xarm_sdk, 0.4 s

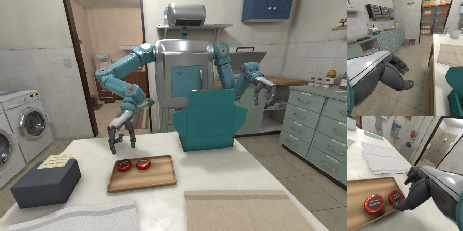R 605 -332 79, 36 11 -93, 66 -73 17, 41, tips 15 8 124, 15 85 126, 6 44 74. L 479 280 175, 45 -43 -79, -76 -64 -8, 32, tips 15 -23 125, 21 -70 125, 4 -70 125. Base. Camera 1116 -210 384, -93 11 -35, 13 99 -2
right.set_servo_cartesian([605.0, -332.0, 79.1, 169.5, -19.8, 45.4])
right.set_gripper_position(367)
right.move_thumb(15.2, 7.9, 124.4)
right.move_index(14.8, 85.1, 125.6)
right.move_middle(6.2, 43.6, 74.1)
left.set_servo_cartesian([479.3, 279.6, 175.0, -173.9, -37.8, -53.9])
left.set_gripper_position(281)
left.move_thumb(15.2, -23.5, 124.5)
left.move_index(21.1, -70.3, 125.5)
left.move_middle(4.1, -70.0, 125.3)
base.move(0.0, 0.0, 0.0)

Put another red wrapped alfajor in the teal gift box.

right.set_servo_cartesian([609.9, -339.7, 78.1, 169.6, -19.7, 43.3])
right.set_gripper_position(364)
right.move_thumb(15.4, 8.0, 124.4)
right.move_index(14.7, 85.0, 125.6)
right.move_middle(6.3, 43.5, 73.7)
left.set_servo_cartesian([479.0, 279.7, 174.5, -173.9, -37.8, -53.9])
left.set_gripper_position(279)
left.move_index(21.1, -69.6, 125.7)
left.move_middle(4.1, -70.0, 125.4)
